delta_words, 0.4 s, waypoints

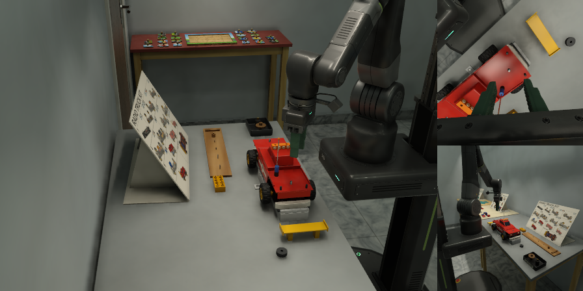R 208 573 1064, 0 100 1, -45 1 -89, 42. Base. Camera 776, 0 47 88, 100 0 0

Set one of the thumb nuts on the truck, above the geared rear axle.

R left 12 down 74 near 94 ccw 48 B500500500
